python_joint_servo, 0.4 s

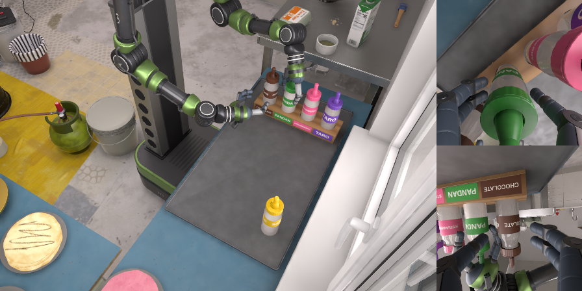R joints -4 -16 91 95 -39 159, 421 7 115, 10 97 -20, -100 10 -1, 64, tips 0 -41 146, 12 40 147, -12 40 147. L joints -11 2 105 19 -71 151, 518 97 128, 2 -1 -100, 77 -64 2, 64, tips 0 41 146, 12 -40 147, -12 -40 146. Torso joints 694. Base. Camera 892 -894 1137, -36 49 -79, 81 59 -1
right.servo_j([-0.069, -0.285, 1.589, 1.652, -0.686, 2.772])
right.gripper.move(0.064)
right.move_thumb(0.000, -0.041, 0.146)
right.move_index(0.012, 0.040, 0.147)
right.move_middle(-0.012, 0.040, 0.147)
left.servo_j([-0.196, 0.036, 1.836, 0.338, -1.234, 2.630])
left.gripper.move(0.064)
left.move_thumb(0.000, 0.041, 0.146)
left.move_index(0.012, -0.040, 0.147)
left.move_middle(-0.012, -0.040, 0.146)
torso.move(0.694)
base.move(0.000, 0.000, 0.000)

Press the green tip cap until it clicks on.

right.servo_j([-0.069, -0.288, 1.599, 1.643, -0.686, 2.783])
right.move_thumb(0.000, -0.040, 0.145)
right.move_index(0.012, 0.041, 0.147)
left.servo_j([-0.199, 0.053, 1.905, 0.322, -1.336, 2.668])
torso.move(0.693)
